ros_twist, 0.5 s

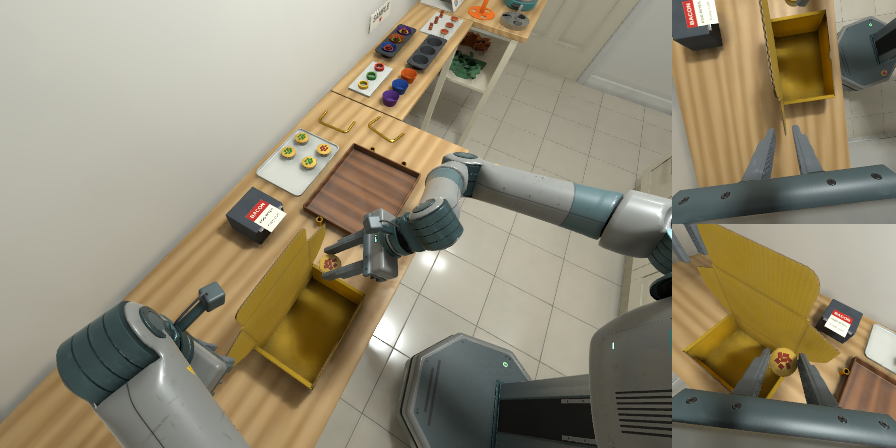R 675 -61 182, 63 18 -75, 28 -96 0, 49. L 788 192 234, -2 -10 -99, -98 20 0, 30. Base. Camera 595 195 810, 14 -49 -86, -94 -34 4

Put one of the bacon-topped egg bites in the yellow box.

right_twist: {linear: {x: 0.042, y: 0.218, z: -0.133}, angular: {x: 0.01, y: -0.02, z: -0.08}}
right_gripper: {position: 0.048}
left_twist: {linear: {x: 0.000, y: 0.002, z: 0.000}, angular: {x: 0.00, y: 0.00, z: 0.00}}
left_gripper: {position: 0.030}
cmd_vel: {linear: {x: 0.000, y: 0.000}, angular: {z: 0.000}}
